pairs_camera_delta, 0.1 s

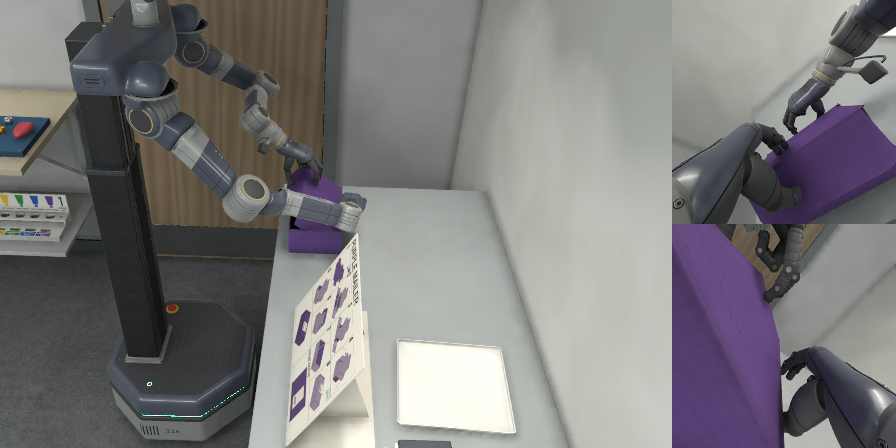R 34 -21 1935, 2 47 88, 13 -88 47, 54, tips 15 12 125, 24 81 126, 6 81 125, -10 40 67, -21 39 60. L -99 -131 1912, 10 80 60, -100 7 6, 56, tips 15 -13 125, 23 -85 126, 7 -83 126, -9 -40 63, -21 -40 58. Base. Camera 2001, 4 -80 -60

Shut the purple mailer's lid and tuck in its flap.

R: position x=+0 y=+0 z=+0 grip=-1 thumb thumb_x=+0 thumb_y=+0 thumb_z=+0 index index_x=+0 index_y=+0 index_z=+0 ring ring_x=+0 ring_y=+0 ring_z=+0 little little_x=+0 little_y=+0 little_z=+1 | L: position x=+5 y=+3 z=+2 rotation rx=-0.1 ry=+4.7 rz=-6.4 grip=-9 thumb thumb_x=+0 thumb_y=-6 thumb_z=-1 index index_x=+0 index_y=+3 index_z=-1 middle middle_x=+0 middle_y=+4 middle_z=-1 ring ring_x=-1 ring_y=-1 ring_z=-1 little little_x=+0 little_y=+0 little_z=-1 | base forward=+0 left=+0 turn_left=+0.0
